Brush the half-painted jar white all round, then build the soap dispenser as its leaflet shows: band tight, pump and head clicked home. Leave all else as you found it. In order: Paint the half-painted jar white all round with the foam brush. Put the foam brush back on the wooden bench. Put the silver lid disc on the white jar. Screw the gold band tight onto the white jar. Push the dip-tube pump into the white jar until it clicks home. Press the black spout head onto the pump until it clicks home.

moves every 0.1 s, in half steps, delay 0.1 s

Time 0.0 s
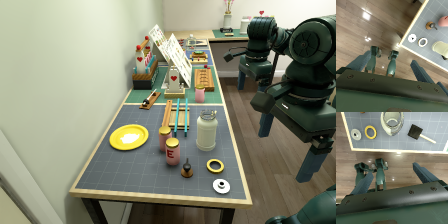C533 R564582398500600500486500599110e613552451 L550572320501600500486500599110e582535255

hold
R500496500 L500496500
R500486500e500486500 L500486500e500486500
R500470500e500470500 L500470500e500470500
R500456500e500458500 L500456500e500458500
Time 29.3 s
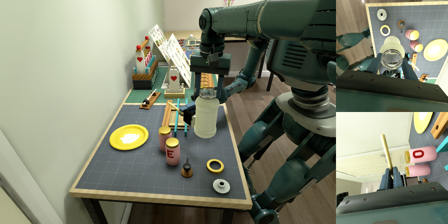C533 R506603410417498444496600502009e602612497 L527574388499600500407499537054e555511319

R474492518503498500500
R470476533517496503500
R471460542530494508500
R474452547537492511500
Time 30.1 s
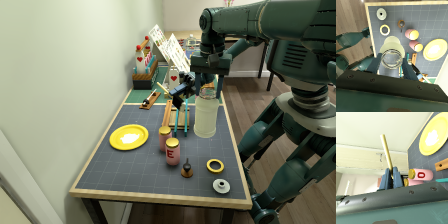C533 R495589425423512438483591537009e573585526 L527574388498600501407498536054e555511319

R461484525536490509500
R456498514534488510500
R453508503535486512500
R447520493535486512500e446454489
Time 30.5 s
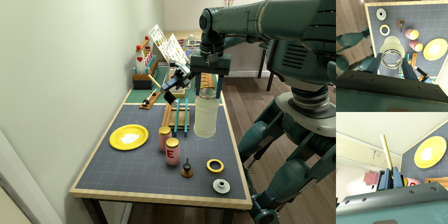C533 R486588428427522435472577557009e563572530 L527574388498600501407498537054e555511319

R444530486534486510500e442460480
R442538480532484512500
R440542476532482512500
R440542476532482512500
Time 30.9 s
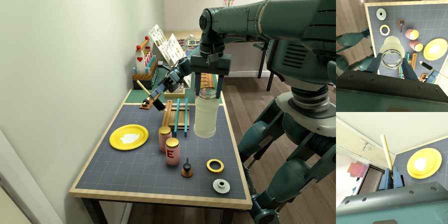C533 R472596423433533433456556571009e551565524 L527574388498600501407498537054e555511319

R441542475532482512500
R442544477532480512500
R442542477532478512500
R441542478531478513500
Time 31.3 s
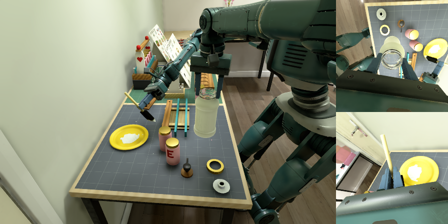C533 R460605417440543432441534573009e538556513 L527574388498600501407498537054e555511319

R440544476531478513500
R442544477530478511500
R441542478530476511500
R440544481531476513500
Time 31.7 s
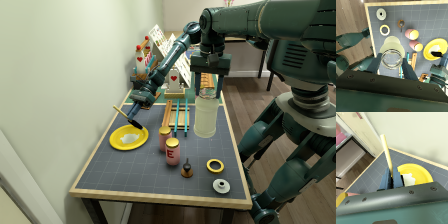C533 R447614412448552432426513567009e527546494 L527574388498600501407498537054e555511319

R443544481528478512500
R461544486520486508500
R481542494511492505500
R494528502
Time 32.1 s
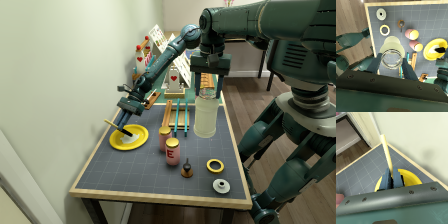C533 R441622409451557434420501560009e524550476 L527574388498600501407498537054e555511319

R497510502501500502500
hold
hold
R501484502 L502498499502498499500
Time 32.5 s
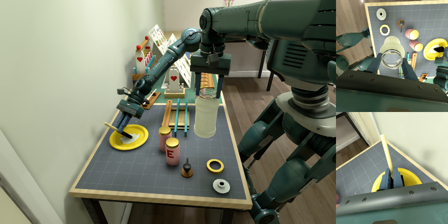C533 R440623409451557434420500560009e524551475 L527574388498600501407498537054e555511319

R502468503497504500500 L502498499502492496500
R514458510489510495500 L502498499503460498500e506490498
R530462515481516491500 L500498500502426499500
R540462523476520490500 L500498500500408500500
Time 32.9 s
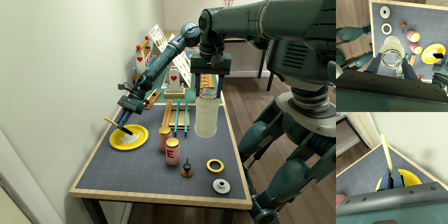C533 R443616411448555434424507565009e524545484 L527574388500600502401499510054e556510318

R544464525473522489500 L498498501500404500500e507474510
R544468525472522488500 L500498500500404500500
R543468526472522488500 L500498500500404500500
R543468526472522488500 L500500500498404501500
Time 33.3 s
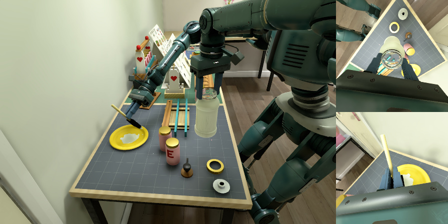C533 R454608418441546433439529574009e531549504 L527574388498600501422499437054e558505320

R543468526472522488500 L498498501498404501500e509472516
R543468526470520489500 L499498498500404500500
R543468526470518489500e554548553 L499498498501404502500
R544470525470518489500e556546546 L499498498500404500500
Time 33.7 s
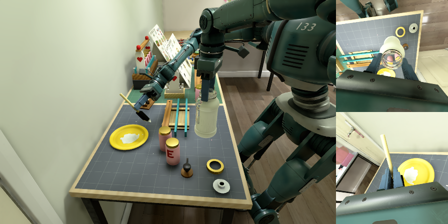C533 R462602423436538434452547574009e542560517 L526574388498600500472499404054e559500323

R547470521470518489500e556548539 L499498498500402500500
R545474515469518490500e555552530 L499498498500402500500
R546476507468516488500e553552519 L499498498498404501500
R547480497468514488500e551556511 L499498498498404501500
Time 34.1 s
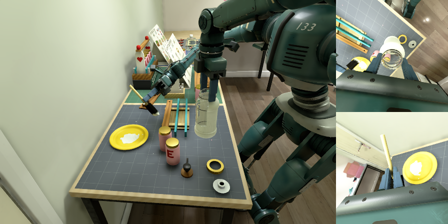C533 R471597426430529435466567566009e554570524 L526574388499600498540499408054e561495327

R548484491468512488500e550560502 L500498500500410500500
R548490481466512490500e549566493 L502498499500442500500
R551492475466512490500
R551494469466512490500 L500498500500496500500
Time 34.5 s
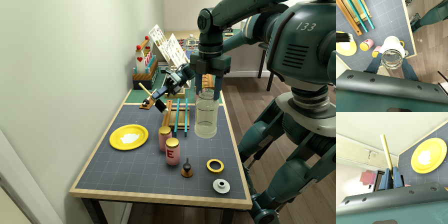C533 R481594424426520436478583551009e564583523 L526574388500600497575499434054e563491330

R551496469466510490500
R550498467464510491500 L500500500
R550498467464510491500
R553496468466510490500
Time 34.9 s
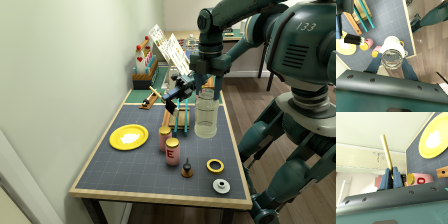C533 R493593417422508438490596526009e577599514 L526574388500600497575499434054e562492330

R553496468466510490500
R550496470466510490500
R545498474470510492500e580542432
R532498480478506493500
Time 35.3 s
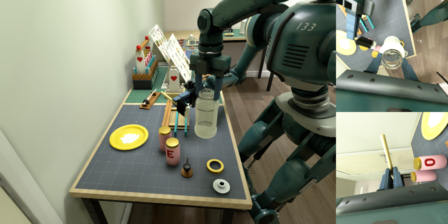C533 R502593412418501443497600507009e594611500 L526574388500600497575499434054e562491330

R521500485485504496500
R510500493
L500498500
hold
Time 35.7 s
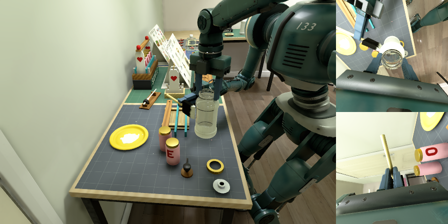C533 R505593410417499444499600500009e600613495 L526574388500600497575499434054e562491330

hold
R502498499
R506498498499500498500
R510498498
R512498496500500497500
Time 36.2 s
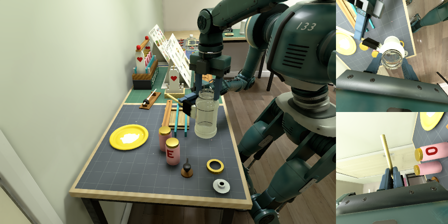C533 R506593410417500444500600500009e600613495 L526574388500600497575499434054e562491330

R508498497
R505498497
L498498501501500502500
hold
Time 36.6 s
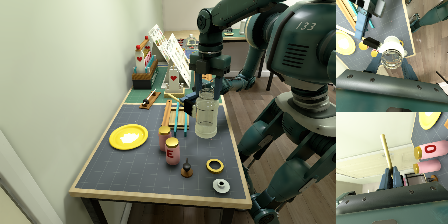C533 R507592410416501445501600500009e601613495 L526574387500600497575498434054e562491330

hold
R502500499 L498498504502530503500
L496498505502562503500
L496498505502578503500
L496496505503578500500
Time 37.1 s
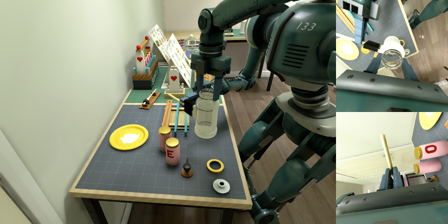C533 R507592410417501445501600500009e601613495 L526574387499600497554498416054e561494327

R502500499 L497496507503578500500e494518485
L499498506504580502500
R499500498 L499498506502580503500
L500498503501578502500
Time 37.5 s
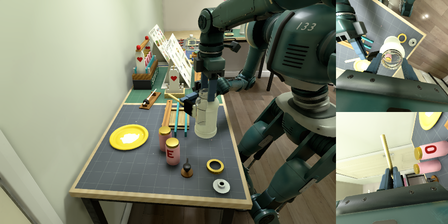C533 R506592410417501445501600500009e600613495 L526574388498600499501499400054e560498324

L498496504501578502500
L500498503503578500500e497518485
R502500499 L500498503503578500500
R500500500 L501498504501578502500
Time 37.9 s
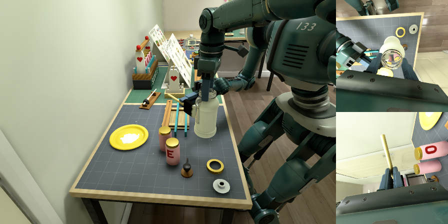C533 R506592410417501445501600500009e600613495 L526574388498600500443499418054e558502322

L501498504501578502500
L501498502501578502500
L500498500501578502500e498516490
L500498500501578502500
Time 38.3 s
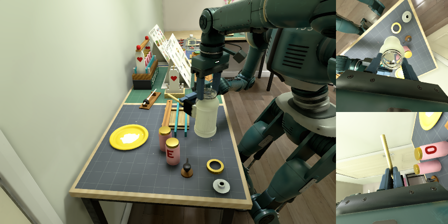C533 R506592410417501445501600500009e600613495 L526574388498600502408499462054e557507320

R500500500 L501498502500576500500
L500498500500576500500
L500498500501576502500e497514492
L500498500501574502500
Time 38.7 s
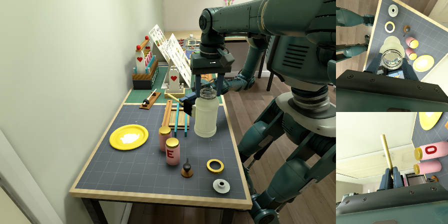C533 R506592410417501444501600500009e600613495 L527574388499600502400499509054e556510318

L500498500500548500500
R500500500 L500498500500518500500
hold
hold
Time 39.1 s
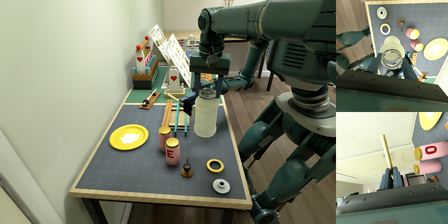C533 R506592410417501444501600500009e600613495 L527574388500600503407499536054e556512318

R489500508
R473500517503498500500
R460500523515496504500
R453500528526492509500 L501500502
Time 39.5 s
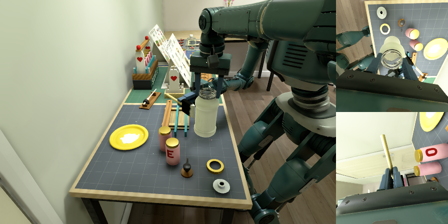C533 R501592413418502443499600504009e594611500 L527574388499600503407498536054e556512318

R450504530534490510500
R449504531534490510500
R449502531534490510500
R450502533534488510500
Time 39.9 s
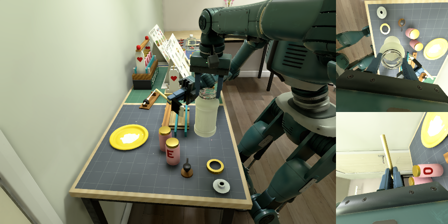C533 R492593418421509439492597525009e577599514 L527574388499600503407498536054e556512318

R450504533534490510500
R450504533534490510500
R450504530534490510500
R449506528534488510500
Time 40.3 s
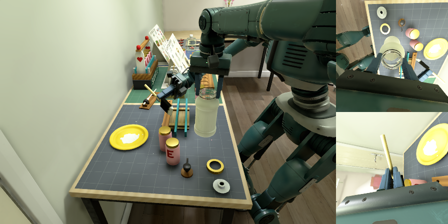C533 R482594424425518436481587546009e565584522 L527574388499600503407498536054e556512318

R452510522534488510500
R453512516534488510500
R453516506532486512500
R454520498532484512500
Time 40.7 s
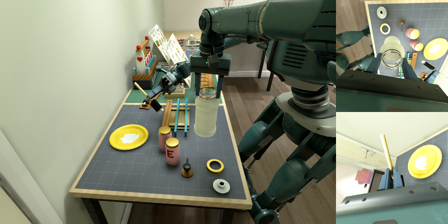C533 R470596428430529435468568565009e554570524 L527574388499600503407498536054e556512318

R458526488531484513500
R459528483530484511500
R460532477530482511500
R459532473530480511500
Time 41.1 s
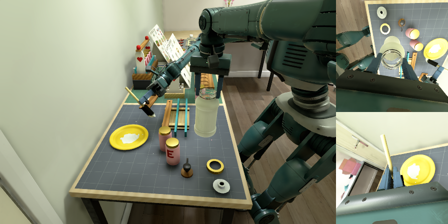C533 R462601425434536434455552573009e543561518 L527574388499600503407498536054e556512318

R461534471530480511500
R461534471530480511500
R460534474528480512500
R460534474528478512500
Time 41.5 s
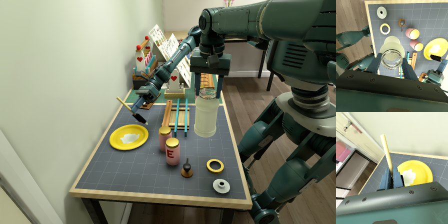C533 R454608419441545433440531574009e532551505 L527574388499600503407498536054e556512318

R460534474528476512500
R460534474528476512500
R460536474528478512500
R464536476527480511500
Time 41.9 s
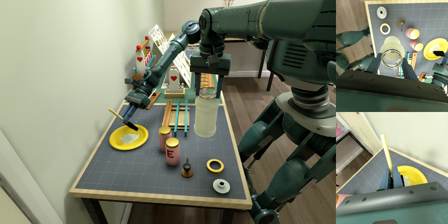C533 R444616412448554433425508565009e524545485 L527574388499600503407498536054e556512318

R474536484517486507500
R487538492509492503500e502540467
R497526500e503532493 L500498500
Re500512500
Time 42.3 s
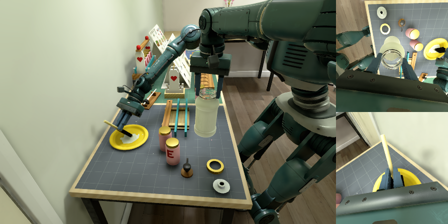C533 R440623410451558434420500560009e524551476 L527574388499600503407498536054e556512318

hold
hold
R500502500
R500504500
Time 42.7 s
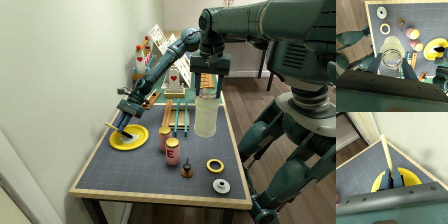C533 R440623410451558435420500560009e524551476 L527574388499600503407498536054e556512318

R500500500
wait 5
R500496500
R501480502
R501460504497504500500 L502498499499494498500
